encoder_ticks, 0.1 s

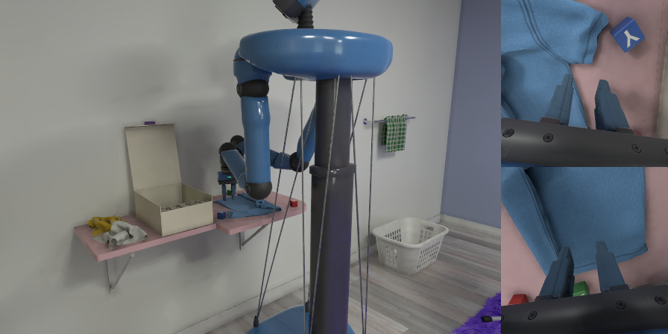R joints -31 17 94 -1 -109 37, 480 19 87, 4 0 -100, 10 99 0, 30. L joints -12 -12 126 2 -109 -12, 366 149 78, 8 -5 -100, 41 91 -1, 30. Torso joints 704. Base. Camera -958 1027 556, 78 -59 -21, -61 -79 -1
1692,2241,3120,2032,807,2466,30,1910,1916,3480,2066,808,1915,30,704,0,0,2048

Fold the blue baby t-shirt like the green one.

1691,2274,3071,2034,822,2458,30,1907,1866,3516,2045,821,1870,30,704,0,0,2048
